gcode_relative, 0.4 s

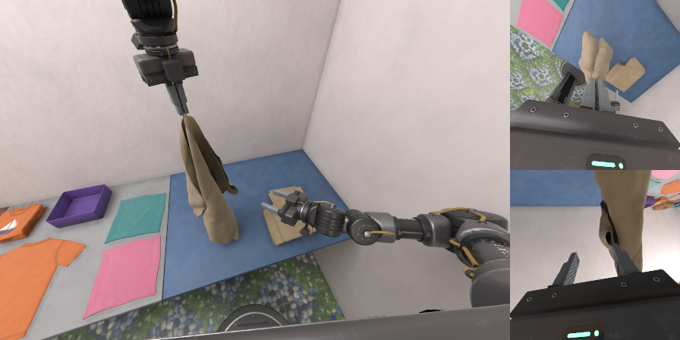R 482 -90 319, 63 70 -33, -74 67 0, 62. L 559 150 633, 0 0 -100, 58 -82 0, 3. Base. Camera 131 -6 836, 70 -5 -72, -7 -100 0

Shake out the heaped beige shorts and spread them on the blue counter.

T1 G91 G1 X11.4 Y53.3 Z-5.1 A0.5 B-0.7 C-4.3 S62.0
T2 G91 G1 X0.0 Y0.0 Z0.0 A0.0 B0.0 C0.0 S0.8
